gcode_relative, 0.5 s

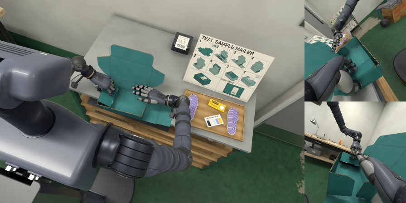R 435 -151 891, -22 59 -78, 19 81 56, 29, tips 55 104 75, 27 141 100, 4 153 102, -18 145 97, -40 123 85. L 425 64 893, 3 -7 -100, -5 100 -7, 37, tips 15 -20 124, 21 -72 125, 4 -73 125, -13 -67 122, -28 -69 109. Base. Camera -39 -268 1856, 46 7 -88, 32 -94 10

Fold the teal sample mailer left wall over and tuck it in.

T1 G91 G1 X-6.2 Y-2.3 Z-30.1 A1.9 B2.3 C0.9 S29.1
T2 G91 G1 X0.0 Y0.0 Z0.0 A0.0 B0.0 C0.0 S22.7
